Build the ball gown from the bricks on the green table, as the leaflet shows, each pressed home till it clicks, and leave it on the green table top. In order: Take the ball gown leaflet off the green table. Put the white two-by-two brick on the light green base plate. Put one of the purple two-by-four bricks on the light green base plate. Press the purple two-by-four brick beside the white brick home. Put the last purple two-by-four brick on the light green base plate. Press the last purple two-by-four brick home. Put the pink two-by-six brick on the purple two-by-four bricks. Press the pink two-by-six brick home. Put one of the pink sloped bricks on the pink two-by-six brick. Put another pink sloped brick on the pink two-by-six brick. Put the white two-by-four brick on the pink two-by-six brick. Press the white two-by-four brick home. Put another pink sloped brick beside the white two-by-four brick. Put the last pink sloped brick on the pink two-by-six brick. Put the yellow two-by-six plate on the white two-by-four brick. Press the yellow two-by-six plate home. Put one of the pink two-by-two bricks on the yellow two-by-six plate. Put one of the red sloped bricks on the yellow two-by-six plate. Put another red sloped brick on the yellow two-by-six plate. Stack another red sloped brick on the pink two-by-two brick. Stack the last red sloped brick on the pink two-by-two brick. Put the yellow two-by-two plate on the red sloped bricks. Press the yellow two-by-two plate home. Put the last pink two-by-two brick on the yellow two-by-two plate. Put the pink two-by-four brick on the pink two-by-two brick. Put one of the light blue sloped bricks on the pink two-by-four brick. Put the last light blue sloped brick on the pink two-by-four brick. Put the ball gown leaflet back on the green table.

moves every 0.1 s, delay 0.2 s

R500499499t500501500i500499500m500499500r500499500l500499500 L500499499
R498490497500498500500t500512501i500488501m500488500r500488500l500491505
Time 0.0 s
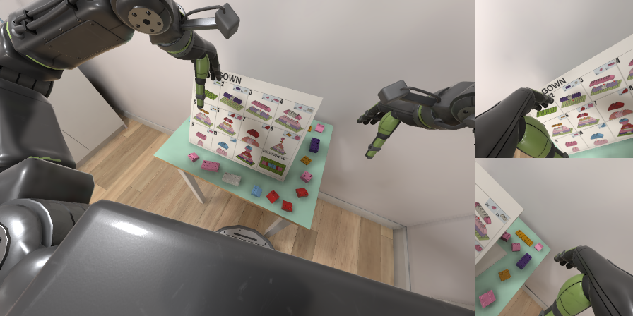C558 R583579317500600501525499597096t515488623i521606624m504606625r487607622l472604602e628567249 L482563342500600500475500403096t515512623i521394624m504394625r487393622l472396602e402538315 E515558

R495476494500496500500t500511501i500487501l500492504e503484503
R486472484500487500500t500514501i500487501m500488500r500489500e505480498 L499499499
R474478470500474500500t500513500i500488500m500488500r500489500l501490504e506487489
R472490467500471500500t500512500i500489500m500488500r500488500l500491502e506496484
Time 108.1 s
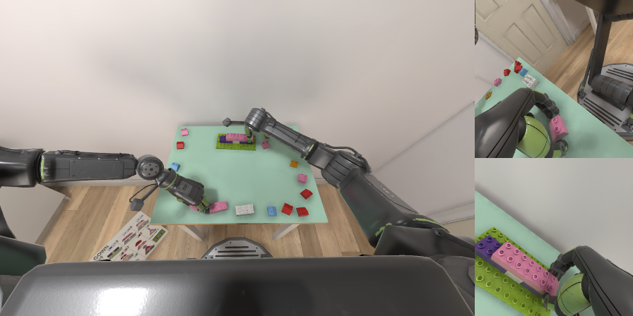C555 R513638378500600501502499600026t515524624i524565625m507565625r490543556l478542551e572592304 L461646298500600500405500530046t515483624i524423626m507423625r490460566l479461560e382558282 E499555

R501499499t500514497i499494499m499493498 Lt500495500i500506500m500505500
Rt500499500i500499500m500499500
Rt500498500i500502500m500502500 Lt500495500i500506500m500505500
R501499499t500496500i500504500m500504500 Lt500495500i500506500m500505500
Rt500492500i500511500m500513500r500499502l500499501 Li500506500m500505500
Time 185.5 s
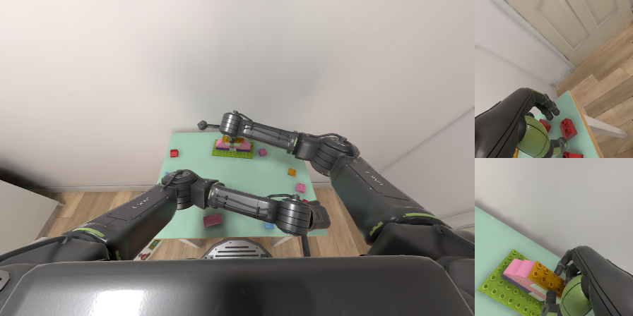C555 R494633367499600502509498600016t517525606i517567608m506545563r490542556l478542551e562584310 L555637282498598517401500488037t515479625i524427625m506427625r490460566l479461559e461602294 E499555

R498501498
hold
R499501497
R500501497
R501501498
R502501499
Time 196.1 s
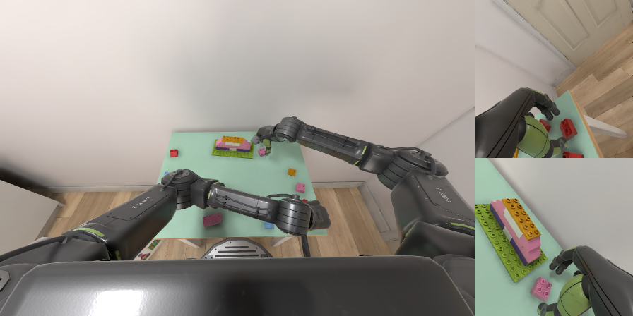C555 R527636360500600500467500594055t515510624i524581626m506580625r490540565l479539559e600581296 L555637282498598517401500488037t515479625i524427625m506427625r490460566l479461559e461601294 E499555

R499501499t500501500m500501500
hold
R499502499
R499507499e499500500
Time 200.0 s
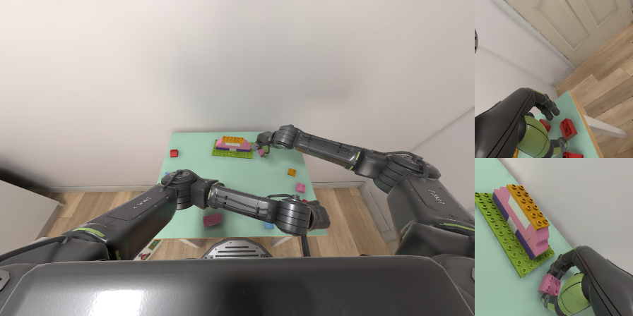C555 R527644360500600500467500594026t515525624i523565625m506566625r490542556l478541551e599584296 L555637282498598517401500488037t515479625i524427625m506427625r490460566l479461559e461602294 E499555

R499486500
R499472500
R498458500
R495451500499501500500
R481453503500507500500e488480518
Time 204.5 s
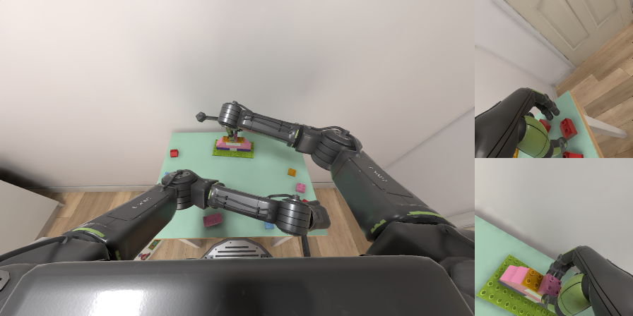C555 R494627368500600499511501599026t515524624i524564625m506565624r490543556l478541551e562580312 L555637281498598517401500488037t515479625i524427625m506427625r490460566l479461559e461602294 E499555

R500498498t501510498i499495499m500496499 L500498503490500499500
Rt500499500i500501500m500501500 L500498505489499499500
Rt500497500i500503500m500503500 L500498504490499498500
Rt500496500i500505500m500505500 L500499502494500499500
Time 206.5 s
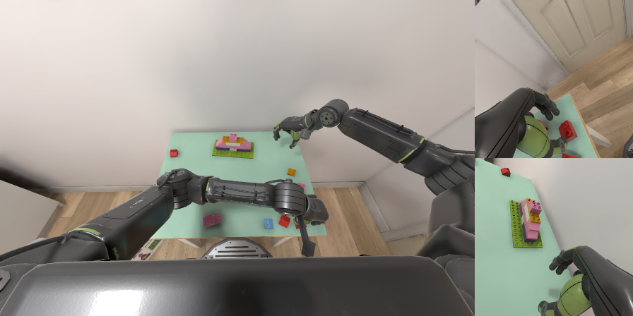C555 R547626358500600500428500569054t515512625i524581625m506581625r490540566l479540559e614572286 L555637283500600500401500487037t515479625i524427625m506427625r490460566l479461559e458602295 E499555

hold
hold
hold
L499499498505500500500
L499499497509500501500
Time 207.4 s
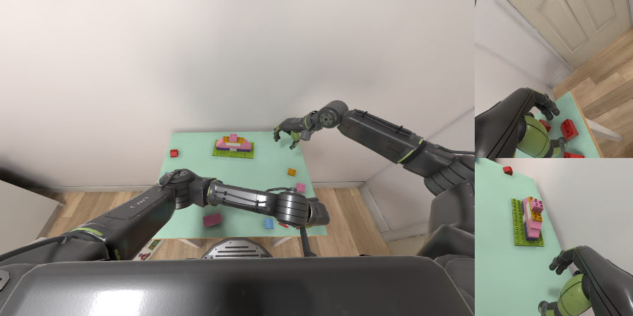C555 R548626358501600500428501569054t515512625i524581625m506581625r490540566l479540559e615572286 L555637282498599515401500488037t515479625i524427625m506427625r490460566l479461559e460602295 E499555

hold
L499499499
L499501499
L500509499501500501500e500508493
L500517499e499515486
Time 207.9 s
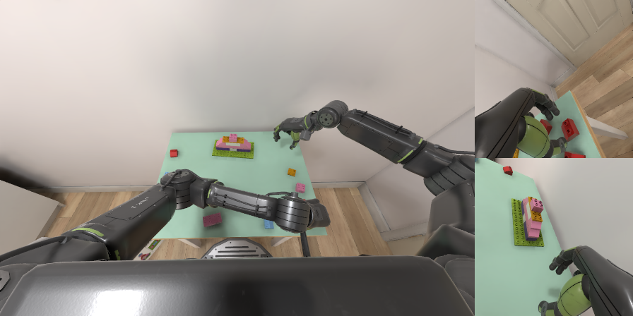C555 R548626358501600500428501569054t515512625i524581625m506581625r490540566l479540559e614572286 L555637282499599516401501488037t515479625i524427625m506427625r490460566l479461559e460602294 E499555

L499519499e497514487
L499517500e496513488
L499510500e498509491
hold
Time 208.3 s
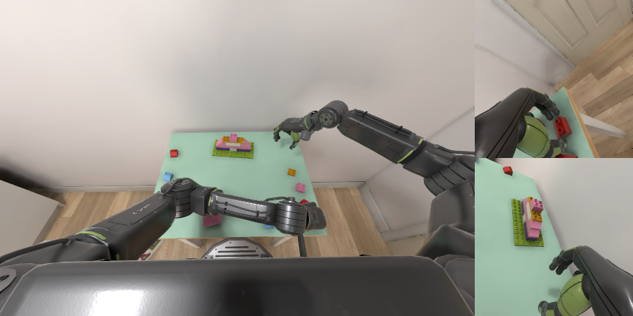C555 R548626358501600500428501569054t515512625i524581625m506581625r490540566l479540559e615572286 L555645283497598517401499488037t515479625i524427625m506427625r490460566l479461559e459608289 E499555

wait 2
Lt500494500i500504500m500505500
hold
Lt500494500i500505500m500505500
Lt500499500i500505500m500501500
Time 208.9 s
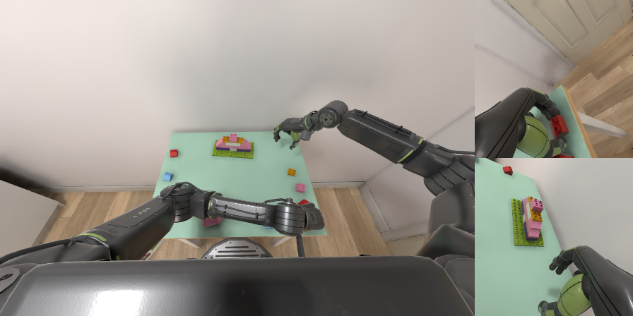C555 R548626358501600500428501569054t515512625i524581625m506581625r490540566l479540559e614572286 L555646283498598517401500488033t515477625i524429625m506429625r490460566l479461559e459609288 E499555

Lt500498499i500501500m500501499
Lt501488497i499504499m500505498r500500498l500500499
Lt502478494i499507498m500510497r500500497l500500497
Lt502473491i499512497m500513496
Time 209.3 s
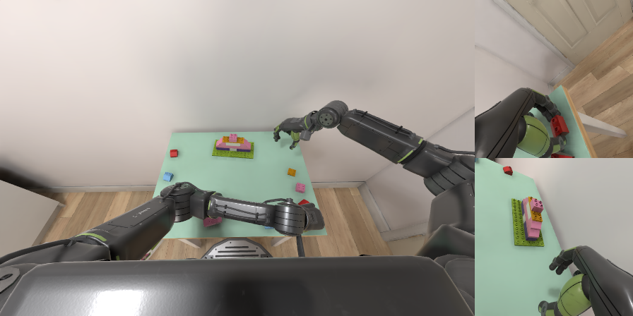C555 R548626358501600500428501569054t515512625i524581625m506581625r490540566l479540559e614572286 L555646283498598517401500488029t515475625i524431626m506431625r490460566l479461559e459609288 E499555

Lr500500497
Li498513496m499514495r500500497l501500498
Lr500500497l501499498
Lr500500497l501499498
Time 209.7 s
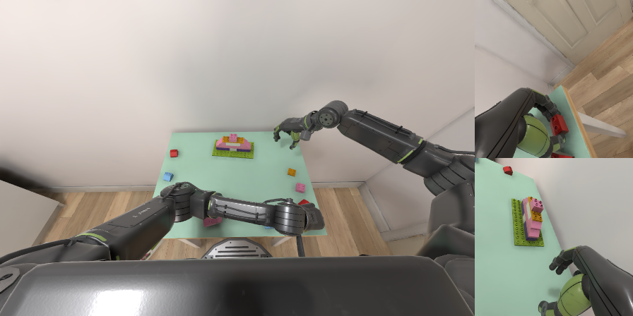C555 R548626358501600500428501569054t515512625i524581625m506581625r490540566l479540559e614572286 L555646283498598517401500488026t515472624i524431625m507431625r490460563l479461557e459609288 E499555

Lr500500497l500500498
hold
Lr500499497l500500498
hold
hold
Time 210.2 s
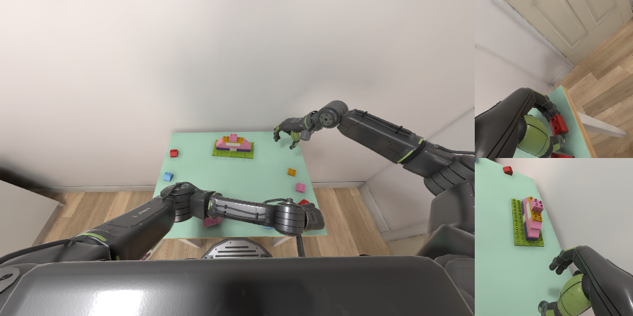C555 R548626358501600500428501569054t515512625i524581625m506581625r490540566l479540559e614572286 L555646282498598517401500488026t515473624i523431625m506432625r491460557l479460552e459609288 E499555

L499484499r499499499l500499499
L499467500
L496451503501499500500
L491443508500496500500r500498499l500499499e507468527
L483444518500491500500e498449541
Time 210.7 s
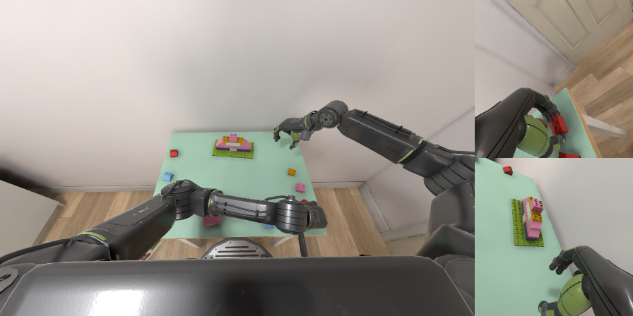C555 R548626358501600500428501569054t515512625i524581625m506581625r490540566l479540559e614572286 L555636283498598517401500488026t515473624i523431625m506432625r490459557l479459552e461605291 E499555

L475452529500486500500e486440543
R499499499 L467469539500482500500e472443536
L462483545499479500500e465462522
L459491548499478500500e462484509
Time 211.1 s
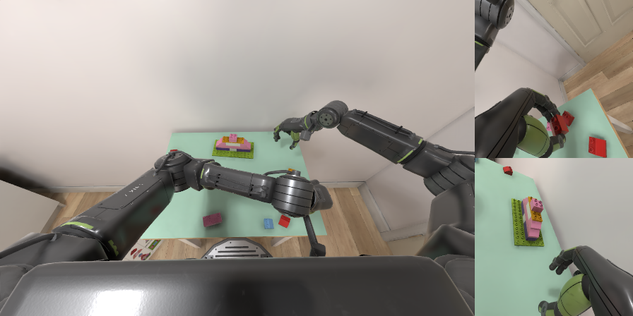C555 R547626358501600500428501569054t515512625i524581625m506581625r490540566l479540559e614572286 L547615293496598517404501472026t515473624i523431625m506432625r490457556l478458551e454582308 E499555

L459496549500478500500e463496502
L460499550501477500500e466498499
L460499550500477500500
L460499550500478500500
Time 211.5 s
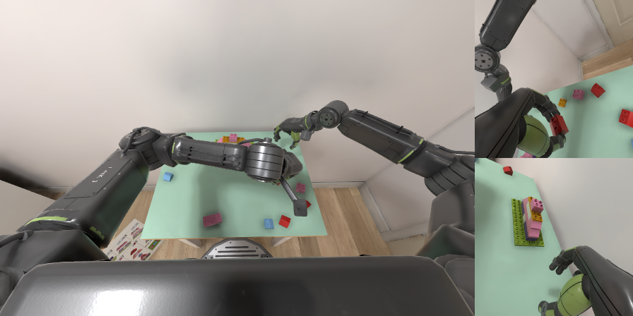C555 R548626358501600500428501569054t515512625i524581625m506581625r490540566l479540559e615572286 L527611317490599514422501438026t515473624i523431625m506432625r490457556l478458551e438577310 E499555

L459500550500478500500e476504494
L459499550501477500500
L459499549501477500500
L459500549500478500500
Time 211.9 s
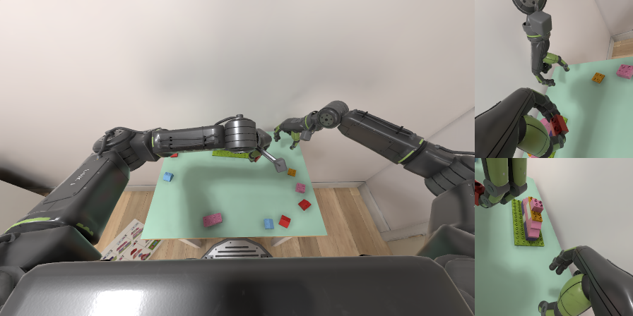C555 R548626358501600500428501569054t515512625i524581625m506581625r490540566l479540559e615572286 L511612337487599510443501418026t515472624i523431625m506432625r490457556l478458551e427578307 E499555

L460503548500478500500
L463512546501479499500
L467522541501482499500e497504498
L477528527501488500500
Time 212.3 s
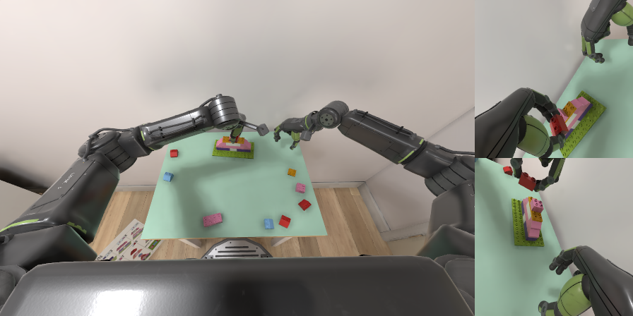C555 R548626358501600500428501569054t515512625i524581625m506581625r490540566l479540559e615572286 L493613358485599505475501403026t515472624i523431625m506432625r490457556l478458551e422578306 E499555

L489527512501494500500
L497518502
hold
hold
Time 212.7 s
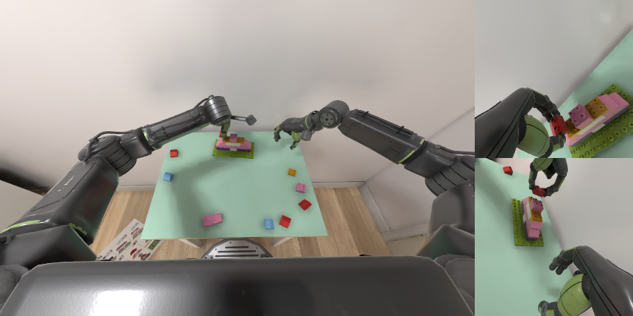C555 R548626358501600500428501569054t515512625i524581625m506581625r490540566l479540559e615572285 L485624368485599502490501400026t515472624i523431625m506432625r490457556l478458551e422581305 E499555

hold
hold
L500499499
L502500498500501501500
L503501497500501502500
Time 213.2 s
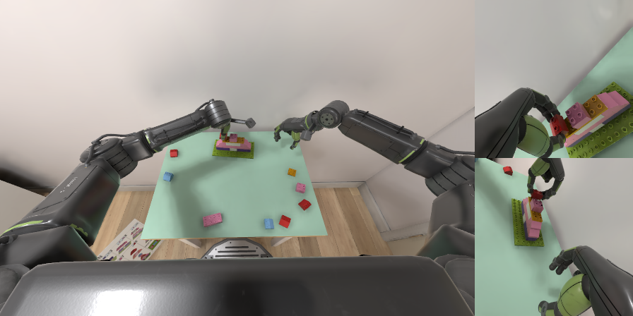C555 R548626358501600500428501569054t515512625i524581625m506581625r490540566l479540559e615572286 L485625368485599503490502401026t515472624i523431625m506432625r490457556l478458551e422581305 E499555

L504501497500502502500
L504501498500502502500t501475492i499512497
L504502498
L503502499
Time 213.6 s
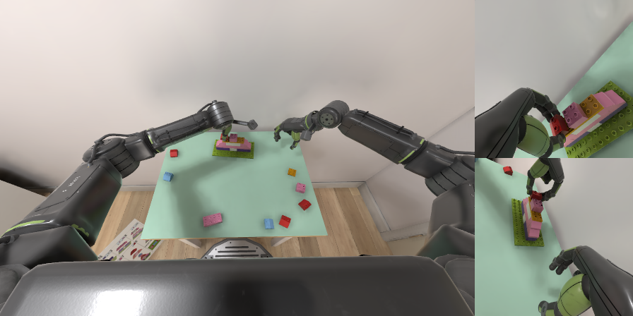C555 R548626358501600500428501569054t515512625i524581625m506581625r490540566l479540559e615572286 L487626368482598503487501401026t515473624i523431625m506432625r490457556l478458551e424581305 E499555

L502502500
L501502500
L501502500
L500502500
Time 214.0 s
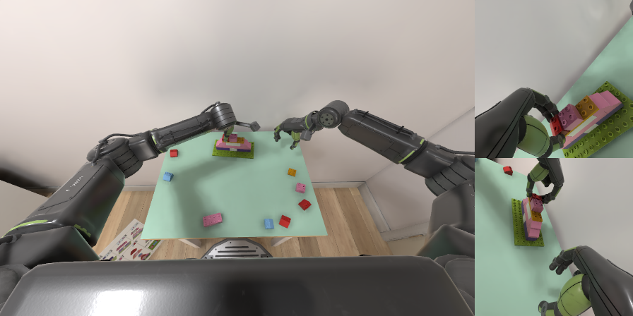C555 R548626358501600500428501569054t515512625i524581625m506581625r490540566l479540559e615572286 L488627368482598503487501401026t515473624i523432625m506432625r490457556l478458551e425582305 E499555

L499504500
L499505500
L499507499
L499509499
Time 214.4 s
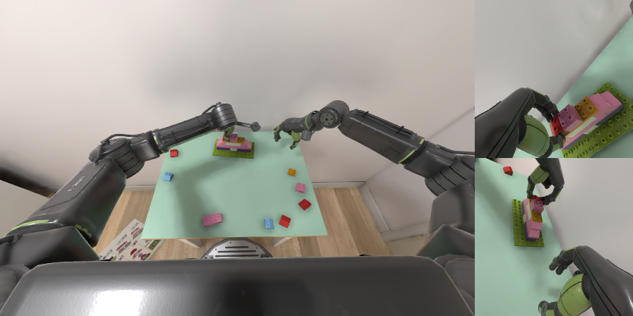C555 R548625358501600500428500569054t515512625i524581625m506581625r490540566l479540559e615572286 L488628369482598504487501401026t515473624i523432625m506432625r490457556l478458551e426582306 E499555

L499509499
L499509499
L499511499
L499513499t503474491m500512496
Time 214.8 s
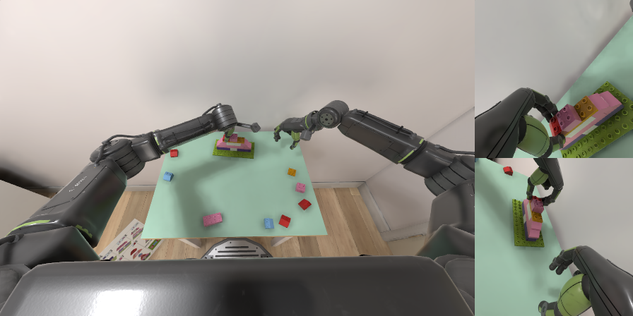C555 R548626359501600500428500569054t515512625i524581625m506581625r490540566l479540559e615572286 L488628369482598504487502401026t514473624i523432625m506433625r490457556l478458551e426583306 E499555

L499499500
hold
L499499500
hold
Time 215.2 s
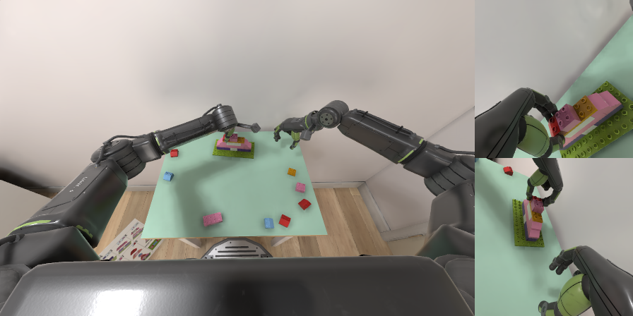C555 R548626358501600500428501569054t515512625i524581625m506581625r490540566l479540559e615572286 L488628369482598503487501401026t514473624i523432625m506432625r490457556l478458551e426583306 E499555

hold
hold
L499499498
hold
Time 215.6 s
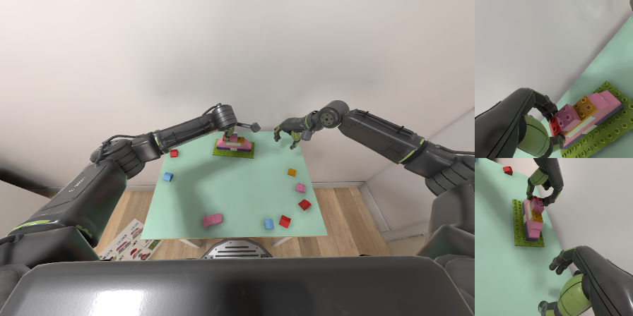C555 R548625358501600500428501569054t515512625i524581625m506581625r490540566l479540559e615572286 L488629368482598503487501401026t514473624i523432625m506432625r490457556l478458551e426583305 E499555

L499498499
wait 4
L499498499
hold
hold
R501490489500494500500 Lt501480494i499509497m500510496
R504482477500485500500 Lt500493498i500503499m500503499
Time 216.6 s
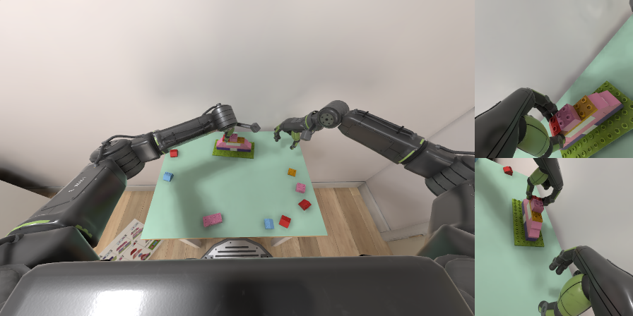C555 R548626358501600500428501569054t515512625i524581625m506581625r490540566l479540559e615572285 L488628368482598503487501401026t514473624i523432625m506432625r490457556l478458551e426583305 E499555

R508486462500475500500 Lt500501500i500499500m500499500
R511496449500466501500 Lt500503500i500497500m500497500
R513504442499462501500 Lt500505500i500495500m500495500
R513507442499461500500 L499496499t501515500i500486500m500486500r500502504l500501504
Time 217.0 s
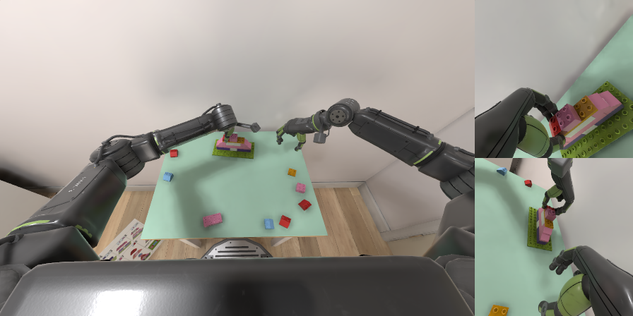C555 R551621346501600501411501546054t515512625i524581625m506581625r490540566l479540559e622569277 L488628368482598503487501401029t514475624i524431625m507431625r490457556l478458551e426583305 E499555

R512509441499460500500 L499485499t501513500i500490500m500489500r500501504l500501503
R512510441499461500500 L496474495t501508500r500502507l501502506
R513513441499461500500 L487471481500501497500i500499500m500499500l500501503
R512517445498464500500e505497489 L476476465499501494500r500500504l500500503
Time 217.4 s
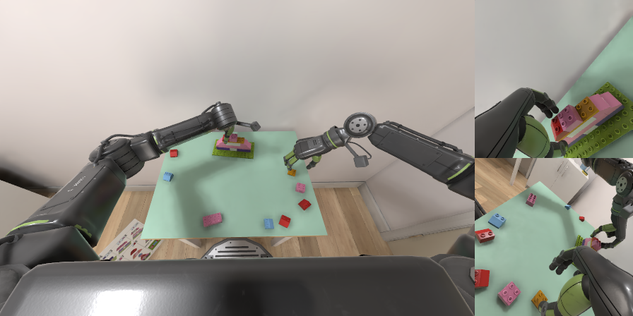C555 R557625321501600501401501489054t515512625i524581625m506581625r490540566l479540559e627567267 L488624368482598503487501401054t515488625i523419625m507419625r490459559l478459554e425580306 E499555

R508521458498473500500 L468487455498501492500r500500502l500500502
R504522474499483500500 L465497450498501492500r500500502e449504470
R502515488499492500500 L465506450498501492500e450504464
L470512456498501493500r500500502l500500501e456505463
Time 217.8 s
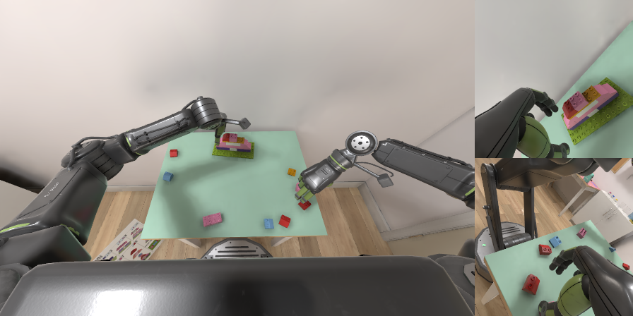C555 R562633301500600501416500446054t515512625i524581625m506581625r490540566l479540559e628567264 L478616353491600503486501401055t515488624i524419625m507419625r490459564l478460558e405581297 E499555

R500500499 L481521472498501495500
L492524488
L498517496
Ll501501501
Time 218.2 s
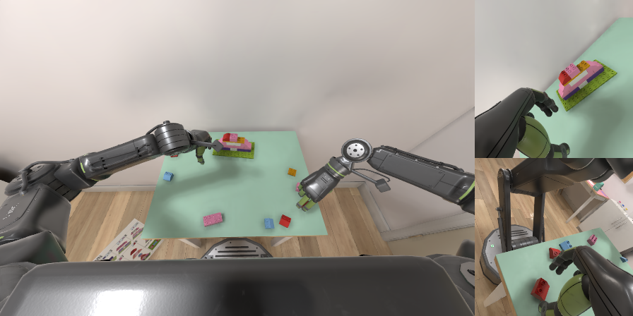C555 R563635299500600500418500442054t515512625i524581625m506581625r490540566l479540559e629568264 L468623338500600501484501401055t515488624i524419625m507419625r490459566l478460559e393584285 E499555

hold
hold
R500508498501501499500t500505500i500495500m500495500
R501518498501502499500
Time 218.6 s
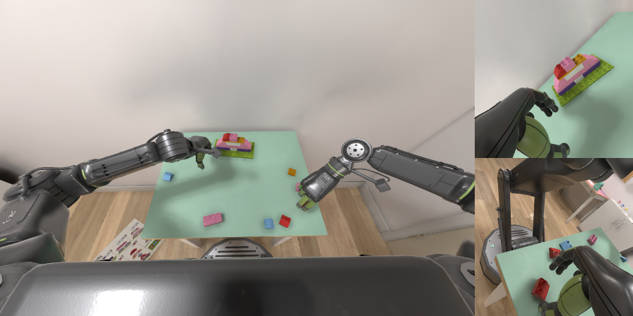C555 R563635299500600500418500442054t515512625i524581625m506581625r490540566l479540559e629568264 L468626337500600500484500401055t515488624i524419625m507419625r490459566l479461560e393585284 E499555

R501520499t500505500i500495500m500495500
R501517499t500504500i500495500m500496500
R500509499500500500500t500504500i500495500m500496500
R499502499t500504500i500495500m500496500
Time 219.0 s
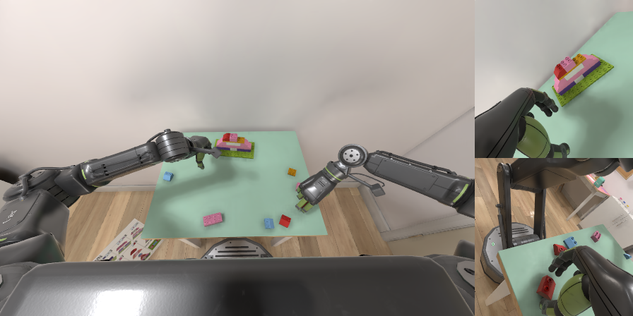C555 R563643299500600500417501444044t515517625i524576625m506576625r490540566l479540559e628570264 L468626337500600500484500401055t515488624i524419625m507419625r490459567l479461560e393585284 E499555

Rt500504500i500495500m500496500
Rt500505500i500495500m500496500
Rt500505500i500495500m500496500
Rt500505500i500495500m500496500
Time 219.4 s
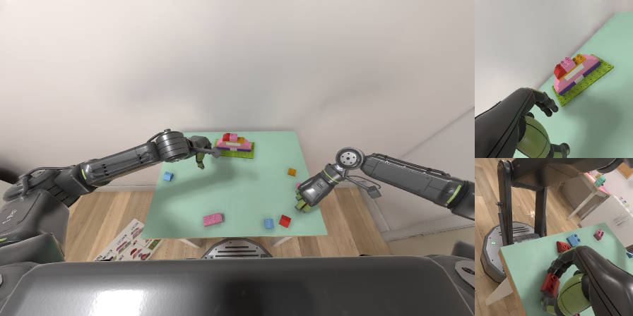C555 R563644299500600500417501444034t515522625i524570625m506571625r490540566l479540559e628571264 L468626337500600500484500401055t515488624i524419625m507419625r490459567l479461560e393585284 E499555

Rt500500499i500499500m500496500
Rt500506498i499497499m500499499
Rt501516496i499493498m500495498r500500498l500500498
Rt502526493i498489497m500491497r500500497
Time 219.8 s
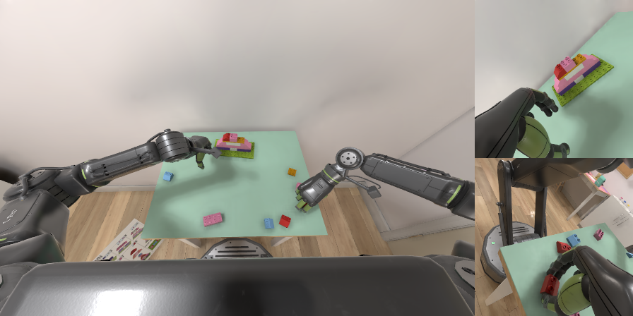C555 R563644299500600500417500444029t515523625i524567626m506568625r490540566l479540559e628571264 L468626337500600500484500401055t515488624i524419625m507419625r490459567l479461560e393585284 E499555

Rt503526492i498487496m500489496l500500497
Ri498486496m499488496r500500497
R499497500500501500500r500500497l501501498
R496487503500504500500r500500497l501501498
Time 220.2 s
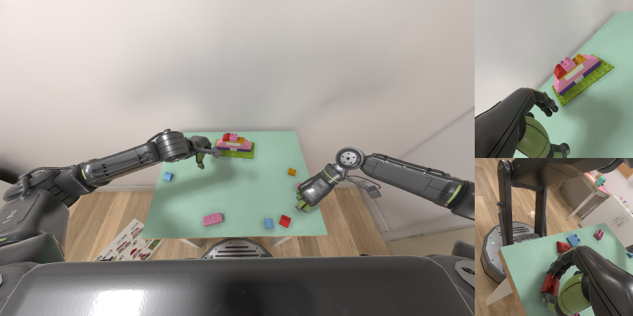C555 R563644299500600500417501444026t515526624i523567626m507568625r490540563l479540557e628571264 L468626337500600500484500401055t515488624i524419625m507419625r490459567l479461560e393585284 E499555

R491476508500509500500r500500497l501501498
R482473519500519500500
R474475529500529500500r500501497l500500498
R469480534500534501500
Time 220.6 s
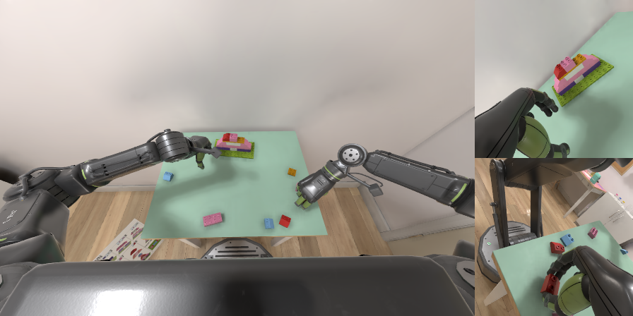C555 R560638302500600500412500453026t515526624i523567626m506568625r490540560l479541554e628569265 L468626337500600500484500401055t515488624i524419625m507419625r490459567l479461560e393585284 E499555

R468485535501535501500r500501498l500500498
R469488535501535500500e491504517
R468491535501536500500t502525492r499501498l500501498e489505520
R468493535501536500500e486507523
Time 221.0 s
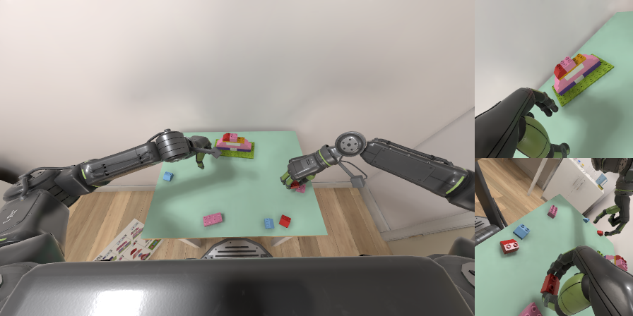C555 R547630317500600500400500502026t515526624i523567626m506568625r490541558l479541552e625571271 L468626337500600500484500401055t515488624i524419625m507419625r490459567l479461560e393585284 E499555

R468493534501535500500
R468493534502535500500
R468492535502536500500
R468492535502537500500
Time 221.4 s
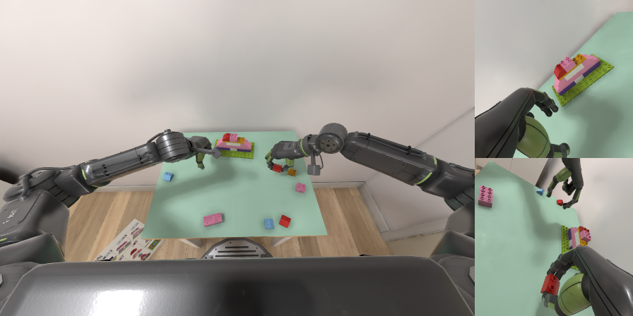C555 R533627332499600499415500552026t515526624i523567626m506568625r490542556l478542551e617575282 L468626337500600500484500401055t515488624i524419625m507419625r490459567l479461560e393585284 E499555

R468493534502536500500
R468493535502536500500
R468493535502536499500
R469495534502535498500
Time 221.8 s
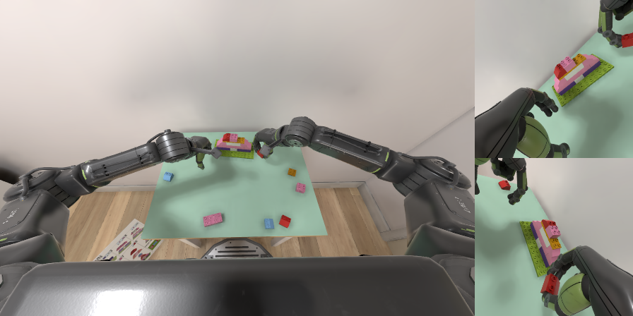C555 R519624348498600501454498589026t515526624i523567626m506568625r490542556l478542551e599584296 L468626337500600500484500401055t515488624i524419625m507419625r490459567l479461560e393585284 E499555

R471497531502533498500
R477501524502527499500
R485504516501519499500
R494503507501509499500
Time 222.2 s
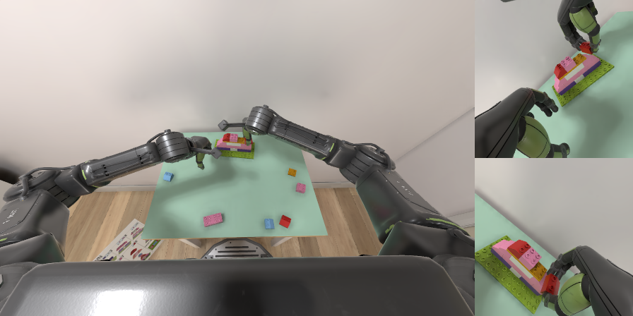C555 R505623364500600503507497600026t515526624i523567626m506568625r490542556l478542551e574587306 L468626337500600500484500401055t515488624i524419625m507419625r490459567l479461560e394585284 E499555

R499500501
hold
hold
hold
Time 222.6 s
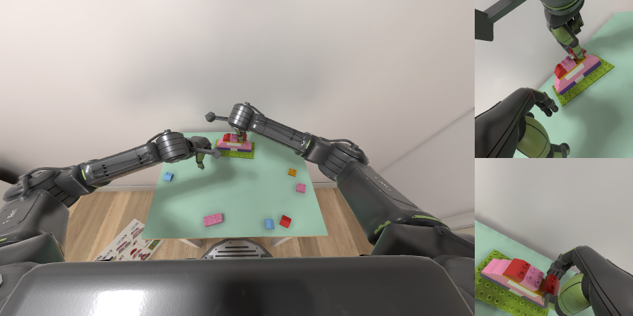C555 R503624366501600503515497599026t515526624i523567626m506568625r490542556l478542551e569587307 L468626337500600500484500401055t515488624i524419625m507419625r490459567l479461560e393585284 E499555

hold
R501500500
hold
R502499499
hold
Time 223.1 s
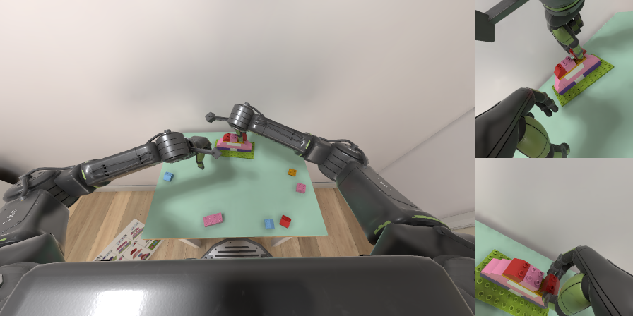C555 R504624366501600503515497599026t515526624i523567626m506568625r490542556l478542551e569587307 L468626337500600500484500401055t515488624i524419625m507419625r490459567l479461560e393585284 E499555

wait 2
R499500499500500501500
R498501499500500502500e501498501
R497501498500499503500
R497501499500498502500
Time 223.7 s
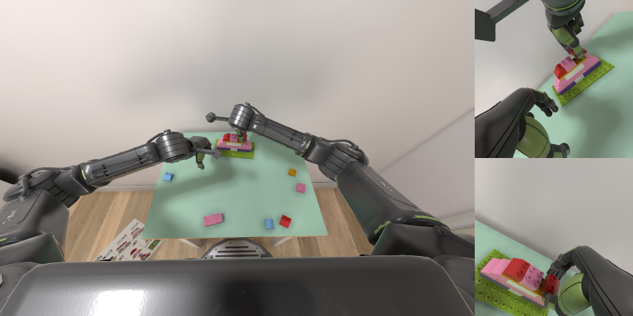C555 R503624366500600503515497599026t515526624i523567626m506568625r490542556l478542551e569587307 L468626337500600500484500401055t515488624i524419625m507419625r490459567l479461560e393585284 E499555

R497502499t501524492m500488495r500501500
R498502500
R498502501
R499502501
